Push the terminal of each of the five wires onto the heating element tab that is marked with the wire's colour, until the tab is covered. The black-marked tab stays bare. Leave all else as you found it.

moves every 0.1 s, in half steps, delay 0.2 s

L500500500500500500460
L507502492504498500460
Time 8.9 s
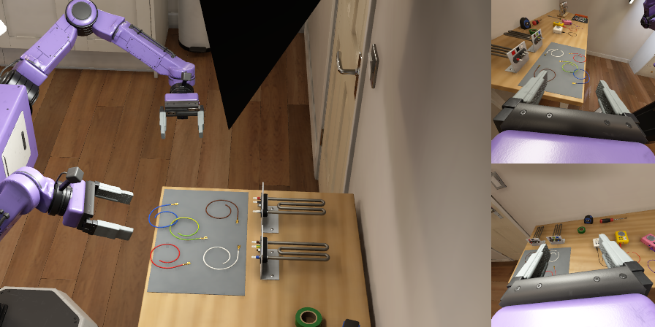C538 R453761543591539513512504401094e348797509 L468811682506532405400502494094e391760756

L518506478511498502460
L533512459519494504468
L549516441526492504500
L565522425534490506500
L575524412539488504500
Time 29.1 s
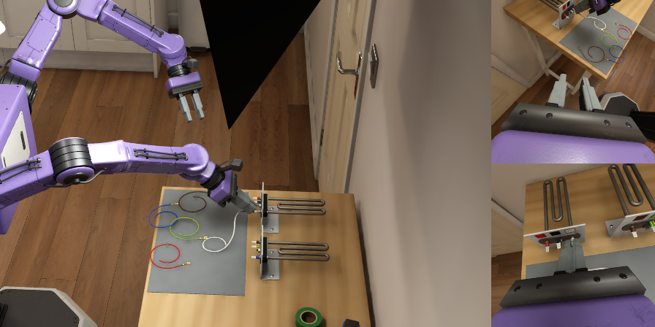C538 R519833632575566498497500400002e414764590 L476814705534567434411501455028e381745750

R517502498500498465500e501508514
R524502498
R529504498
R532504498
R532502498
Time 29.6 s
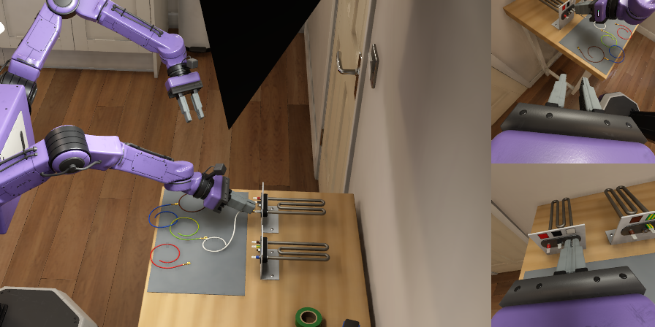C538 R518833632589546498498500400002e412760596 L476814705534567434411501455028e381745750

R532500498
hold
R532498498
hold
R506506501500500500500
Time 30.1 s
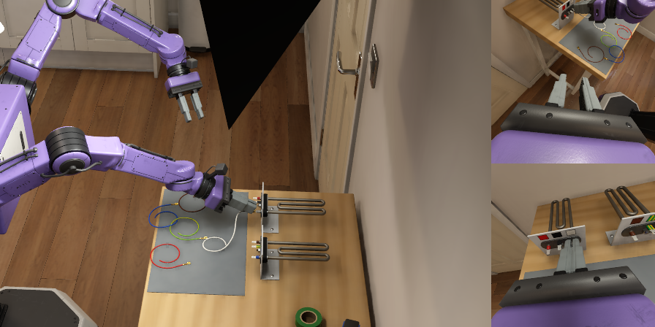C538 R519832632589546498498500400002e412761596 L476814705534567434411501455028e381745750

hold
hold
hold
hold
R500504500
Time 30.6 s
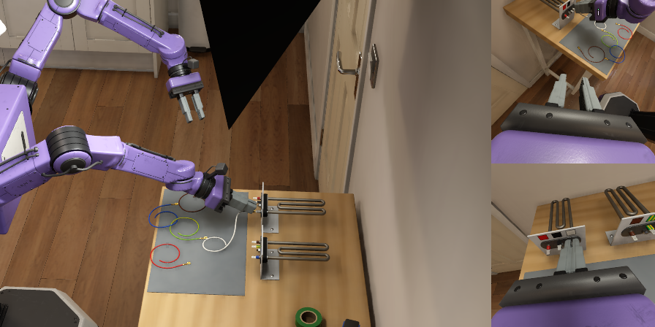C538 R519832632589546498497500400002e412760596 L477814705534567434411500455028e381745750

R492504498
hold
R492502498
hold
hold
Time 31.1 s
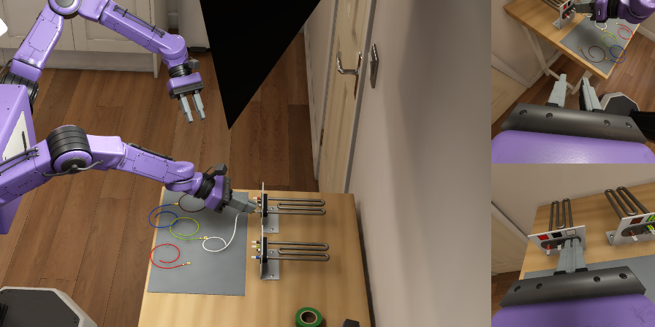C538 R519832632589545498498500400002e411760596 L477814705534567434411500455028e381745750

R496504500501500503511
R498500499500500504500
R497486498500500512500
R491474499499502522500
R481460509501504533500
R469456521503508539509
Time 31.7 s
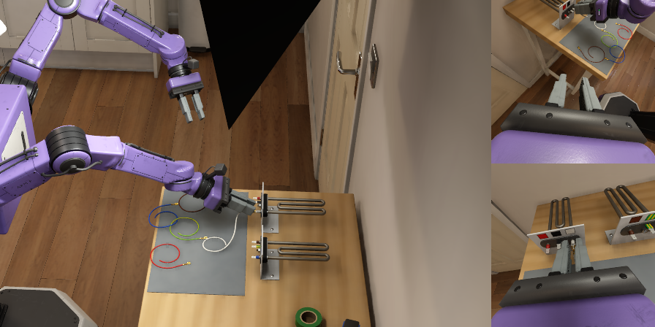C538 R518832632588547498498500400013e411759595 L477814705534567434411500455028e381745750

R457464537504512541500
R449478556504518541500
R438494575505524540500
R431506590505530535500
R424518597504534525500e496536579
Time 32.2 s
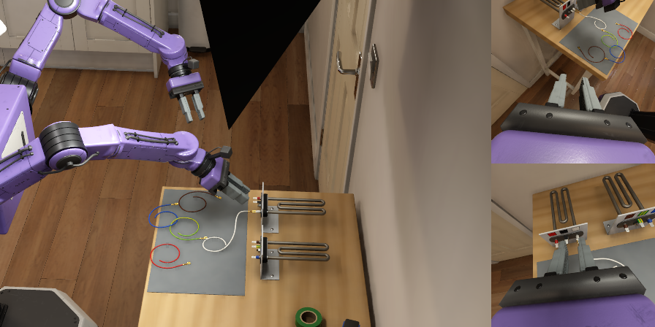C538 R513825636574567493491500400022e409756594 L477814705534567434411500455028e381745750

R424528597502534517500e499548576
R436548581501530510500e506558561
R456562560500524504500e512566542
R476572532e517564522
R490570513500508500500e519556507
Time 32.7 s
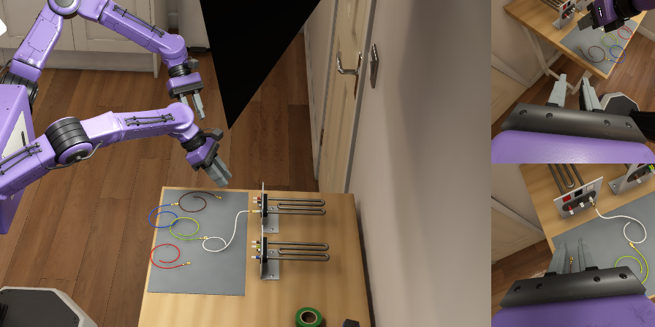C538 R499829654558579481470499405022e409763608 L477814705534567434411500455028e381745750

R498556503e514542499
R501540498e512530495
R501522498e509518493
Re506510497
R500504500
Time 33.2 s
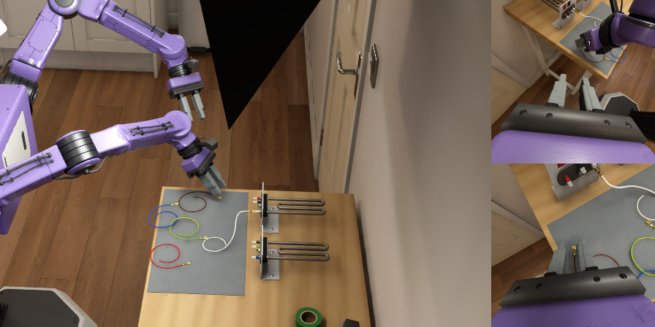C538 R496841658556579477463499407022e412773610 L477814705534567434411500455028e381745750

hold
hold
hold
R500502500500502500488 L500500500
R501504503
R501508503500504500500
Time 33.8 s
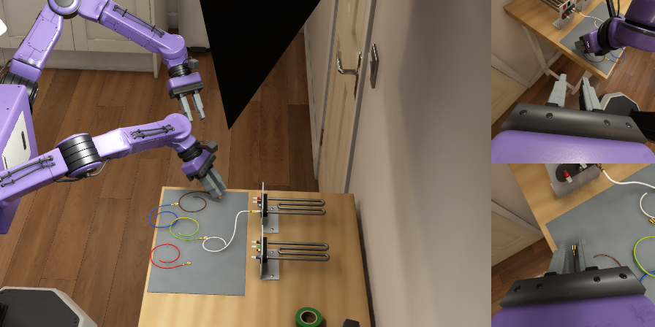C538 R496843658556579477464499407022e413775610 L477814705534567434411500455028e381745750

R501510503e503518502
R500510500e505516496
R501510498
R500510500
R500508500
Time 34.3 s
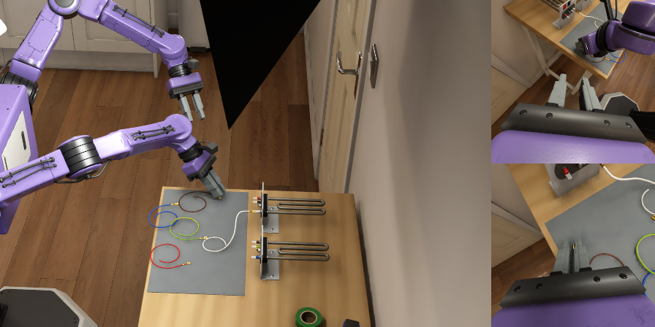C538 R496844659556579476462499408010e413777610 L477814705534567434411500455028e381745750

R499506502
R498506499
hold
R498506499
R500500500
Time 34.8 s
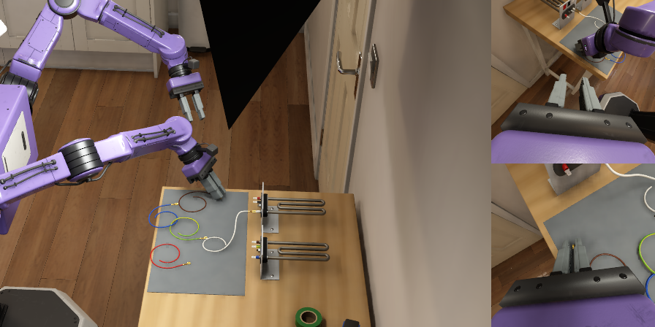C538 R496846659556579476462499408010e413778610 L477814705534567434411500455028e381745750

hold
hold
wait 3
R500500500500500500490
hold
hold
